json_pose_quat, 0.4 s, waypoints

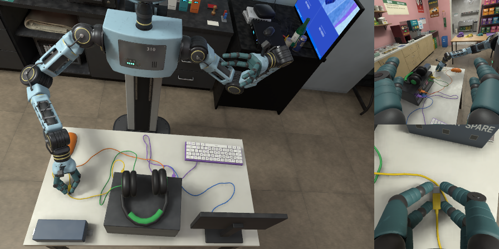R 599 -252 26, 59 14 -80, 25 -97 1, 9, tips 19 -12 131, 19 13 131, -19 13 131, -19 -13 131. L 294 344 483, 40 -92 -7, -91 -38 -14, 112, tips 19 66 131, 19 -66 131, -19 -66 131, -19 66 131. Base. Camera 959 55 1084, -56 15 -82, 2 99 17
{"right": {"position": [0.599, -0.252, 0.026], "rotation": [0.035, -0.940, -0.120, -0.316], "gripper": 0.009, "thumb": [0.019, -0.012, 0.131], "index": [0.019, 0.013, 0.131], "middle": [-0.019, 0.013, 0.131], "ring": [-0.019, -0.013, 0.131]}, "left": {"position": [0.294, 0.344, 0.483], "rotation": [0.332, 0.580, -0.444, 0.596], "gripper": 0.112, "thumb": [0.019, 0.066, 0.131], "index": [0.019, -0.066, 0.131], "middle": [-0.019, -0.066, 0.131], "ring": [-0.019, 0.066, 0.131]}, "base": [0.000, 0.000, 0.000]}

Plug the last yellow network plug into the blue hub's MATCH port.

{"right": {"position": [0.588, -0.252, 0.029], "rotation": [0.077, -0.812, -0.109, -0.569], "thumb": [0.019, -0.013, 0.131], "middle": [-0.019, 0.009, 0.130], "ring": [-0.019, -0.009, 0.130]}, "left": {"position": [0.295, 0.343, 0.483], "rotation": [0.332, 0.581, -0.444, 0.596]}}
